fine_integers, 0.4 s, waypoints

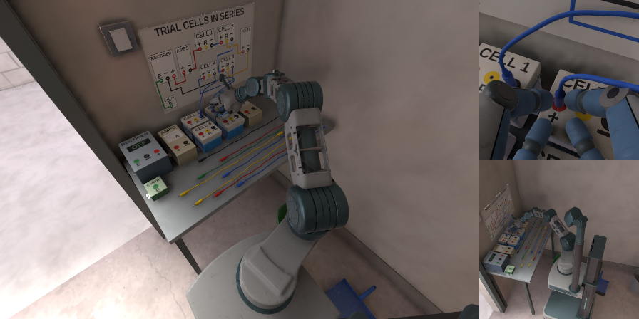R 726 -240 116, 69 32 -65, -9 -85 -52, 26, tips 0 -21 157, 21 0 157, 0 23 158, -24 0 158. Base. Head -34 50. Camera 4 120 696, 53 -36 -77, -56 -83 0
72593,-23999,11597,-24596,3901,-9612,2572,0,-2130,15729,2114,0,15735,0,2342,15829,-2354,0,15785,0,0,0,-5920,8726

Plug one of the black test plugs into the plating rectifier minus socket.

68769,-25527,15117,-25942,-849,-10383,2427,0,-2169,15720,2172,0,15722,0,2224,15757,-2189,0,15706,-6,0,-6,-5917,8726
